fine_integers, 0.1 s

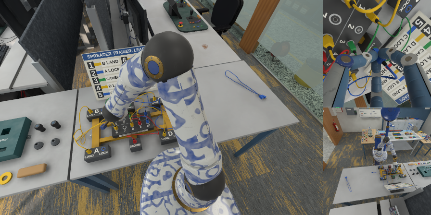R 482 250 946, 59 6 -81, 79 15 59, 6, tips 0 -8 144, 11 5 146, -12 5 146. Base. Camera 11 135 1584, 56 -13 -81, -23 -97 0
48189,25036,94571,17000,20082,6185,572,0,-757,14449,1121,451,14623,-1195,494,14609,0,0,0

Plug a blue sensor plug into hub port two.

48103,24928,91491,16724,19874,7087,0,0,-616,14380,-876,142,13524,803,101,13513,-1,-2,0
